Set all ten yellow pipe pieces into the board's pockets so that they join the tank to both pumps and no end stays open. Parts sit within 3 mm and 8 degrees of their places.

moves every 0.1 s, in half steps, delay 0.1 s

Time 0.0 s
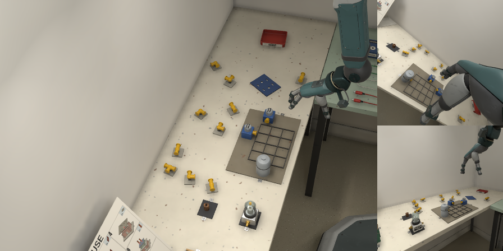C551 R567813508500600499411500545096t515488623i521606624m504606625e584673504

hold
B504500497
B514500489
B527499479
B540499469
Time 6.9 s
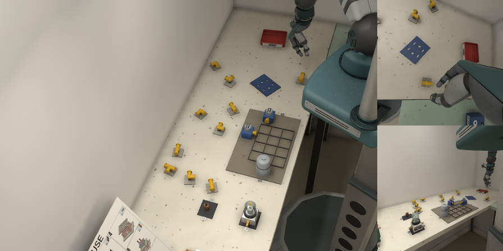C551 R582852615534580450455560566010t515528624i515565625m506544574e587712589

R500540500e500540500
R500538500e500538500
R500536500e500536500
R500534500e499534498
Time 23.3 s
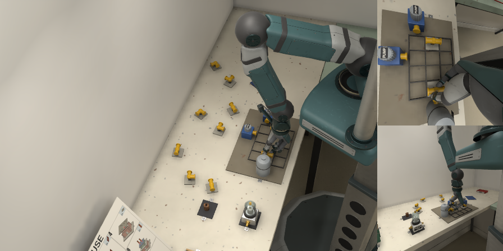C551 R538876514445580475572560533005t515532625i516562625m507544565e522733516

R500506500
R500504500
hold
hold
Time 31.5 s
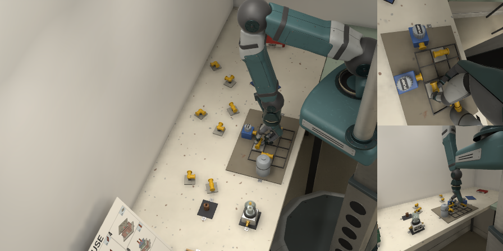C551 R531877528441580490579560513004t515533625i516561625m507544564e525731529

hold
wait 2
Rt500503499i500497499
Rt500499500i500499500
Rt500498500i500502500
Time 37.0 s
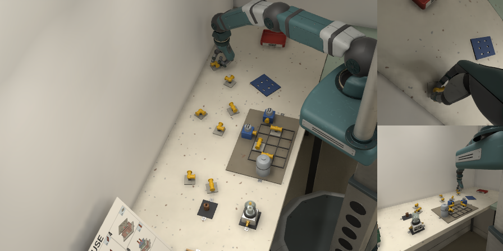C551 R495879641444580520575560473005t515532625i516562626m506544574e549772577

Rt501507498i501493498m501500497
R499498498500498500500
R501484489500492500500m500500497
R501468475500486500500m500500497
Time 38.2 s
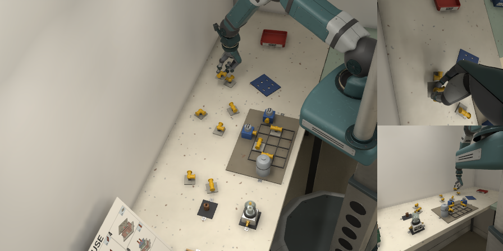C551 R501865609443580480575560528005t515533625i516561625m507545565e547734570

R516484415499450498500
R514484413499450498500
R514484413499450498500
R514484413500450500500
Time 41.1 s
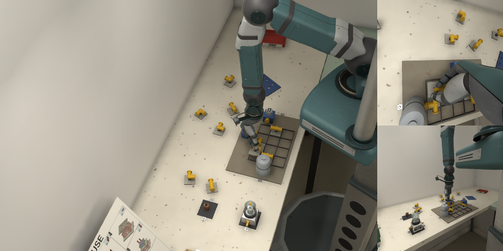C551 R525871518524580445468560573005t515533625i516561625m507545565e527725527

R505520503
R503514503
R502510501
R502508499
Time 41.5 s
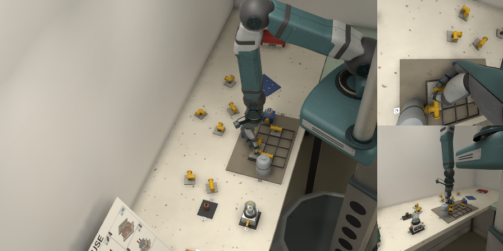C551 R526875519525580445467560573005t515533625i516561625m507545565e526728528

R500508500
R500508500
R500506500
R500504500
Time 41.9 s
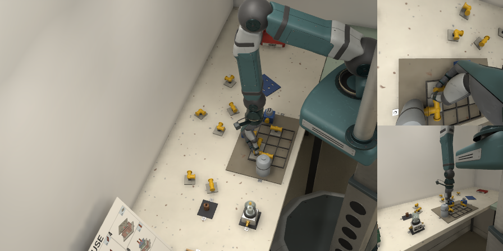C551 R526877519525580445467560573005t516532625i516560625m507545565e525730528

hold
hold
Rt500506498i500496499
Rt500502500i500499500
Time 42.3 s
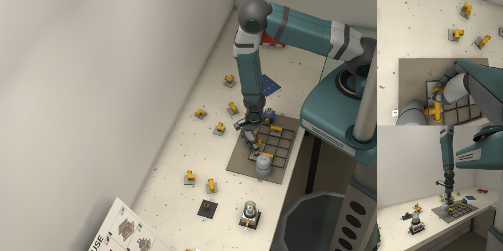C551 R526877519525580445467560573005t515532625i516560625m507545565e525730528

Rt500499500i500501500
Rt500496500i500503500
Rt500496500i500504500
hold
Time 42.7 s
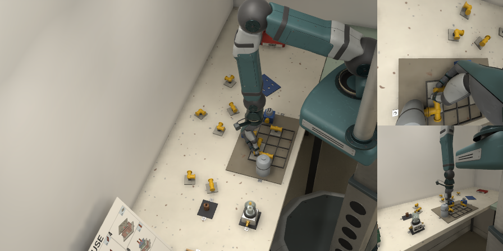C551 R526877519525580445467560573009t515530625i516563626m507545565e525730528

Ri500501500m500499503
Rm500499504
hold
R496492507m500498504
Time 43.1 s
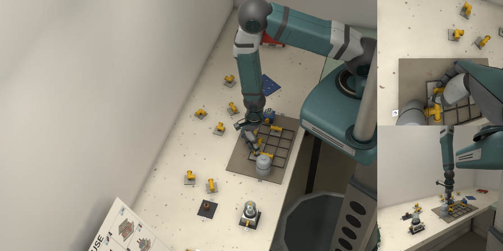C551 R526877519525580445467560573011t515528625i516565626m507544568e525730528

R489482511m500499504
R474470505500498500500i499500500
R454462492500494500500m500500502
R422468473500490500500m500500502
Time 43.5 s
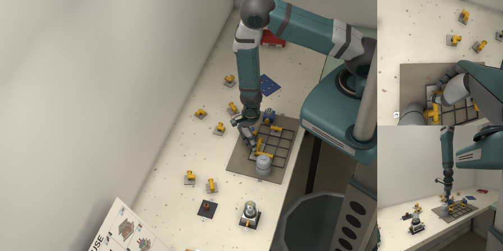C551 R520872519526580446465560572011t515528625i515565626m507543572e527724527

R396476462500486500500
R383482457500482500500m499501501
R379486458500482500500m499501501
R379492458500482500500
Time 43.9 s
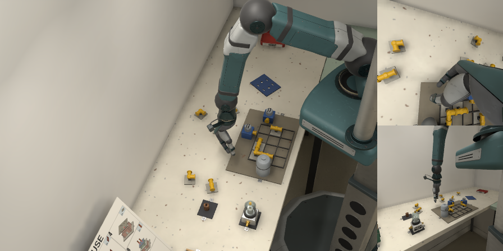C551 R496867511532580449457560567011t515528625i515565626m506543574e525725517

R381494458500484500500t500501500
R385496459500484500500
R394500462501484502500
R417506471501488502500
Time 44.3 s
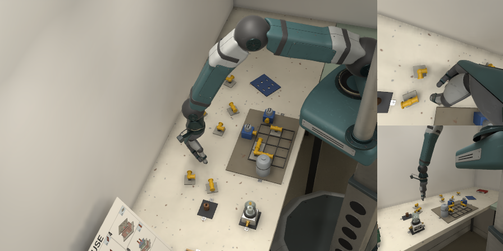C551 R472867502539580454450561561010t515529625i515565626m506543574e521736511

R443508480501492502500
R468510488
R484510494
hold
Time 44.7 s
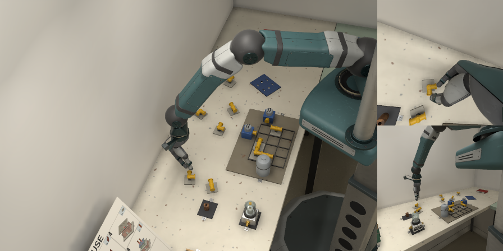C551 R464869499541580455447560560010t515529625i515565626m506543574e519743509

R498502501
hold
hold
R495518495500498500500
R491536488500496500500
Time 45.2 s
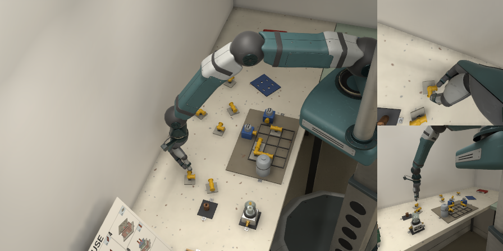C551 R463869499540580455447560560010t515529625i515565626m506543574e519745509

R497542488
R504536491
R509524494
R511514493
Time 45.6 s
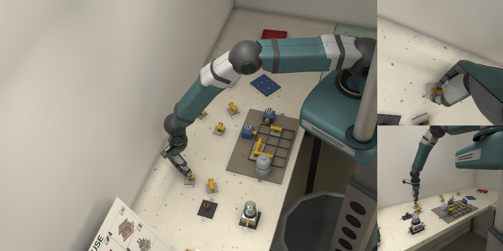C551 R463878497541580456446560559010t515529625i515565626m506543574e518752508

R505506496
hold
hold
Rt500507500i501494500
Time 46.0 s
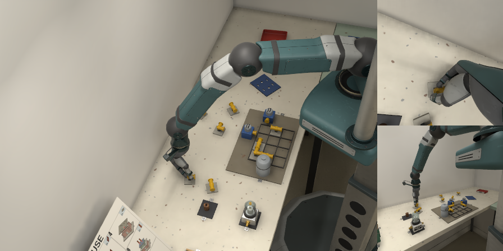C551 R464879496541580456446560559010t515529625i515565626m506543574e518752507

hold
Rt500507500i501494500
Rt500504499i500496499
Rt501508497i501493497m500500498
Rt501509497i501492497m500500497
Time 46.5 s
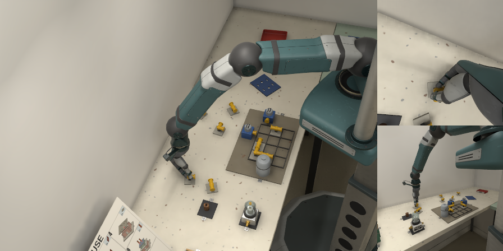C551 R464879496541580456446560559005t515532626i516561626m506543574e518752507

R505492503500494500500t501510497i501491498
R510478508500486500500m500500497
R517468516500470500500m500500497
R529470521500450500500
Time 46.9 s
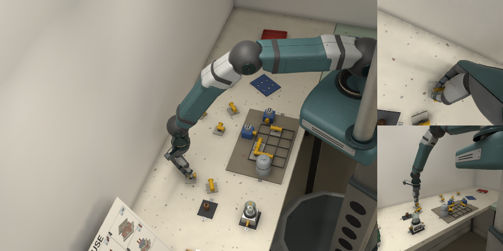C551 R465876497544580459442560555004t515533625i515561626m506544570e518747508

R535476524500436500500m500500497
R538484525500432500500
R540490524500432500500m500500497
R542490526500432500500
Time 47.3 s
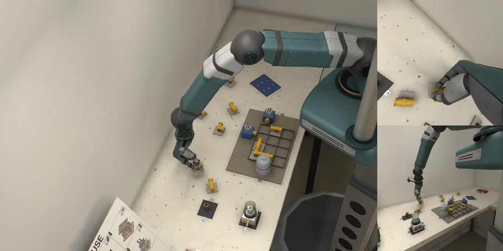C551 R473871503557580483423560522004t515533625i515560626m506544567e520741510

R546488525499432498500m500501498
R551488528499432498500
R552488530500432500500
R554486531500434500500
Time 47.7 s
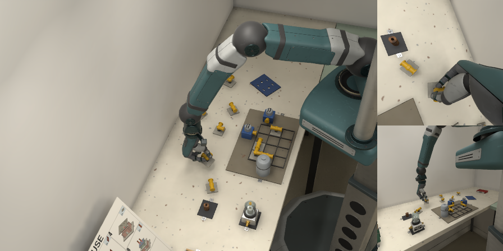C551 R484869510559580513422560482004t515533625i515560626m506545565e522734512

R558486532499436498500
R561486533499436498500
R561486533500436500500
R563484535500436500500
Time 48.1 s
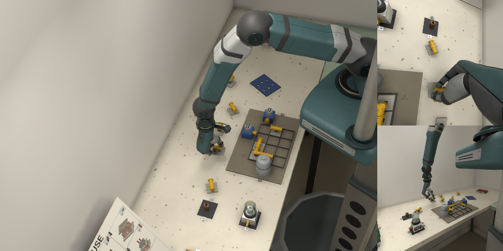C551 R496866518546580539439560448004t515533625i515560626m506545565e525726514

R565484534499436498500
R565486534499436498500
R567486534499436498500
R569486531499438498500
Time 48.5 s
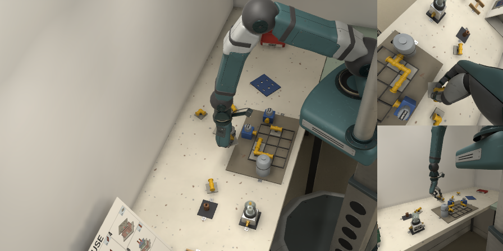C551 R509863526523580556470560426004t515533625i515560626m506545565e529719518

R570486529500438500500
R572486528500436500500
R571492526499438498500
R571502526499440498500
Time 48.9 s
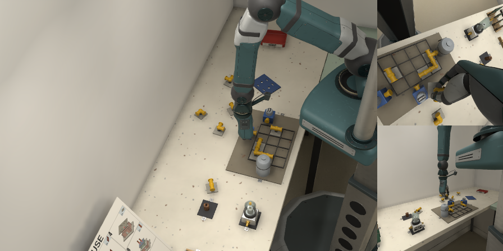C551 R523860533495580560506560420004t515533625i515560626m506545565e533713523

R562514521500450500500
R545526515500466500500
R527530509499482498500
R514526505499492498500
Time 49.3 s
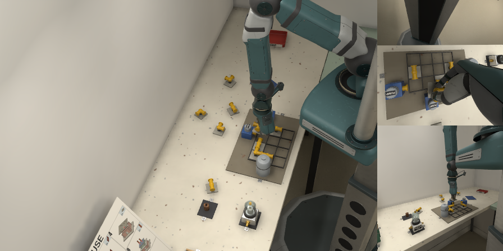C551 R534864537476580555531560427004t515533625i515560626m506545565e531717528

R504516501500498500500
R502506499
hold
hold
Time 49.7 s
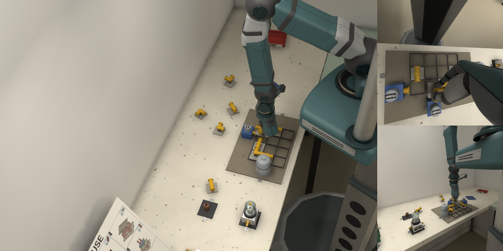C551 R535867537475580555533560427004t515533625i515560626m506545565e530720529

hold
R505508503500498500500
R508518506500496500500
R507528504
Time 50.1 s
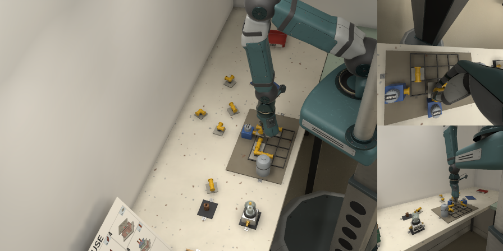C551 R536869537475580555534560428004t515533625i515560626m506545565e529722530

R502530501500498500500
R500524500
R498518499
R496514499
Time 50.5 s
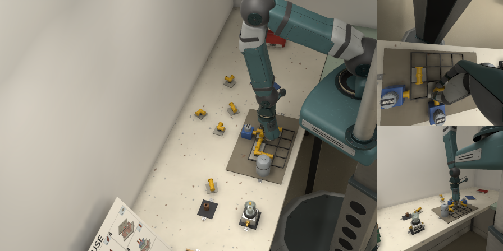C551 R536874537474580554534560428004t515533625i515560626m506545565e527727531

R499512498
R500510500
R500508500
R500506500
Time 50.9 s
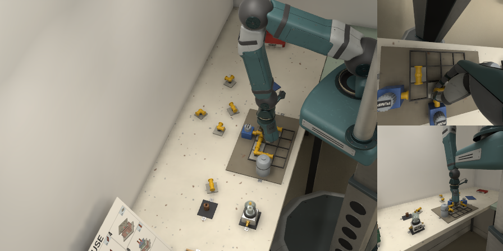C551 R536877537474580554534560428004t515533625i515560626m506545565e526730531

R500506500
R500504500
hold
hold
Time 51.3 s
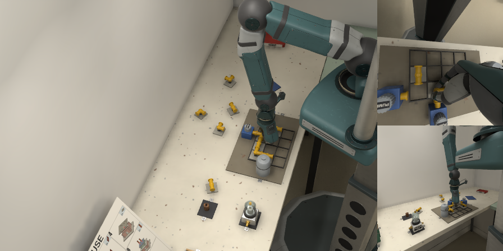C551 R536877537474580554534560428004t515533625i515560626m506545565e525731531

Rt500504499i501495499
Rt499500500i500499500
Rt500498500i500502500
Rt500496500i499504500
Rt500494499i499507499m500500502
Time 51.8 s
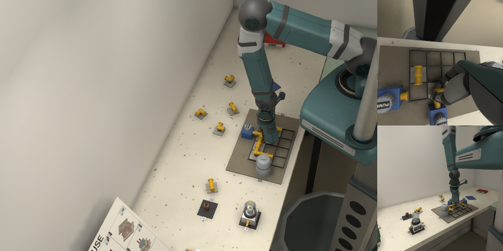C551 R536877537474580554534560428008t515530625i515562626m506545565e525731531

Rt500497499i499505499m500501503
Ri500502499m500499506
Rt500501500m500499505
R503496495m500500502
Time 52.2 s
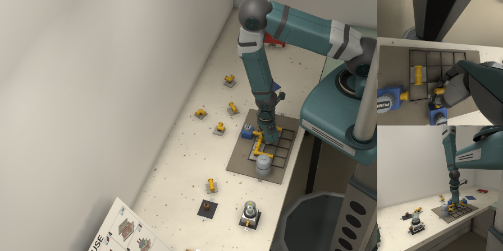C551 R536877537474580554534560428012t515528624i515566625m506544571e525731531

R508488490i500499500m500500502
R505472488m500499503
R495452495m500499503
R466444505500502500500m500500502
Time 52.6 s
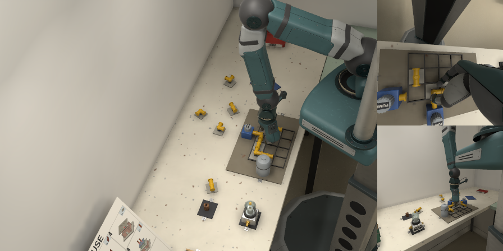C551 R536871535474580554534560428011t515528624i515566625m506543573e527724528

R431448513500504500500
R402464520500506500500
R383480528500506500500
R378496533500506500500
